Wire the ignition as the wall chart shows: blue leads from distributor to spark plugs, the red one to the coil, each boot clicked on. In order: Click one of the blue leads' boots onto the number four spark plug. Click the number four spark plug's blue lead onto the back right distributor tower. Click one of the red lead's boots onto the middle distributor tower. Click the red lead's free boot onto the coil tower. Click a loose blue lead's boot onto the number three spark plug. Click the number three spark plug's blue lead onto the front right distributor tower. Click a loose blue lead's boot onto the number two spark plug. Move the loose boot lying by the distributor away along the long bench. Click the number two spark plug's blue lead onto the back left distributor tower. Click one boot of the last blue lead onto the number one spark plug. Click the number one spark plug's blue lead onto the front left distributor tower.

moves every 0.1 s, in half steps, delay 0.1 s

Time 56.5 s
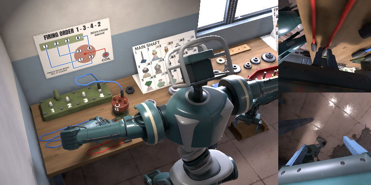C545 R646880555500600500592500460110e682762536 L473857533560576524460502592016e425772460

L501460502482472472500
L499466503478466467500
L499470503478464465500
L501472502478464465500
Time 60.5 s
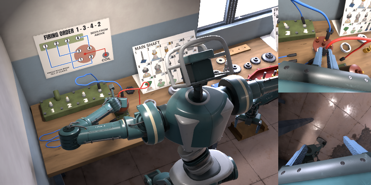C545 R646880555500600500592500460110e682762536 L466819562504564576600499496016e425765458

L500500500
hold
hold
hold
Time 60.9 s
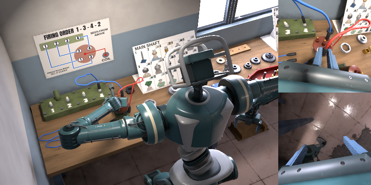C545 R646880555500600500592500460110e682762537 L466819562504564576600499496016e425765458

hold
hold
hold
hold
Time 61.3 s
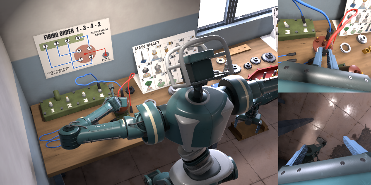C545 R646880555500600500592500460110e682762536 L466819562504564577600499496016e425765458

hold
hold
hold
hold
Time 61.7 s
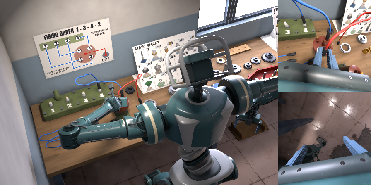C545 R646880555500600500592500460110e682762536 L466819562504564577600499496016e425765458

hold
hold
hold
hold
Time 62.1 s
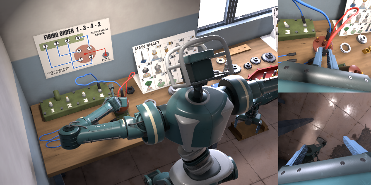C545 R646880555500600500592500460110e682762536 L466819562504564577600499496016e425765458

hold
hold
hold
hold
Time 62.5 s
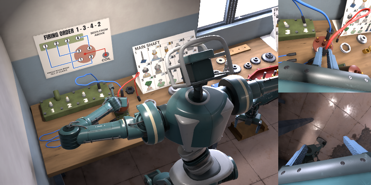C545 R646880555500600500592500460110e682762536 L466819562504564577600499496016e425765458

hold
hold
hold
hold
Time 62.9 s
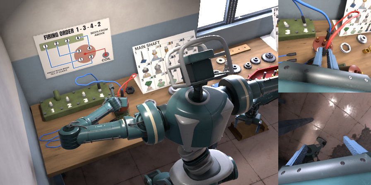C545 R646880555500600500592500460110e682762536 L466819562504564577600499496016e425765458

hold
hold
hold
hold
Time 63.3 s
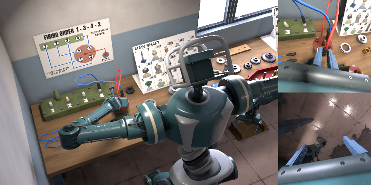C545 R646880555500600500592500460110e682762536 L466819562504564577600499496016e425765458

hold
hold
L500500506
L499500517
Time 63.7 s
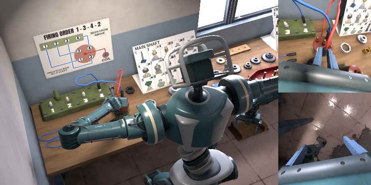C545 R646880555500600500592500460110e682762536 L466819562504564577600499496016e425765459

L500500532e491492537
L502500542e494496551
L501500546e495496554
L501498546501500502500e497496552
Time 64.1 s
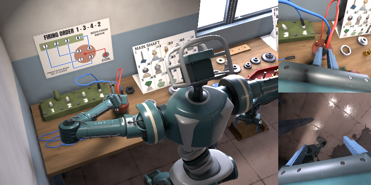C545 R646880555500600500592500460110e682762536 L466819569504564576600499496016e423764468

L500502538
L501506527
L501510515
L500514506
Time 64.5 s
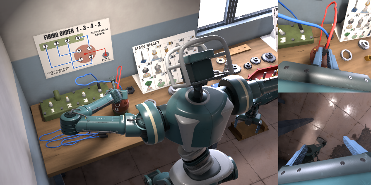C545 R646880555500600500592500460110e682762536 L466820577503564576600500496016e423763476

L501514502
L500512500
L497510499
L497508499
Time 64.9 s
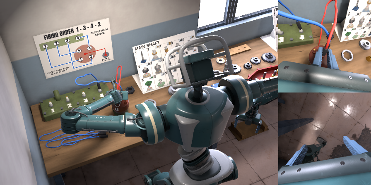C545 R646880555500600500592500460110e682762536 L466822577503564577600500496016e423764476

hold
hold
hold
hold
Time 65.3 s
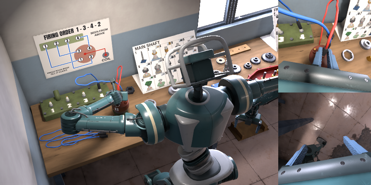C545 R646880555500600500592500460110e682762536 L466823577503564577600500496016e423764476

L501512502
L502522499
L502528499
L500530500
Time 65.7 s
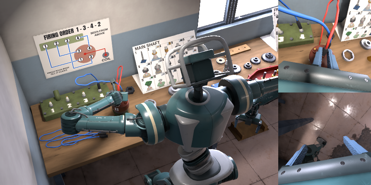C545 R646880555500600500592500460110e682762537 L466824577503563578600501496016e423766476

L500528500
hold
hold
hold
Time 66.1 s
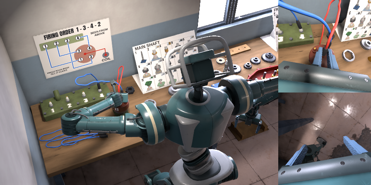C545 R646880555500600500592500460110e682762537 L466825577503562578600500496016e423766476

L501514502
L501506502493500498500
L501500502
L501496502
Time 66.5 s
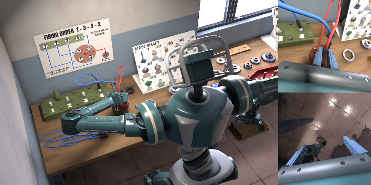C545 R646880555500600500592500460110e682762536 L466825577503564577600499496016e423766477

L503494501
hold
hold
hold
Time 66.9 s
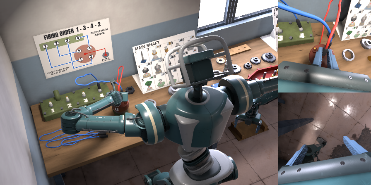C545 R646880555500600500592500460110e682762536 L466825577503565576600500496016e423765477

L500498500
L502498499502500499514
L501496496
L501490489500500500505
L497474473498496501500
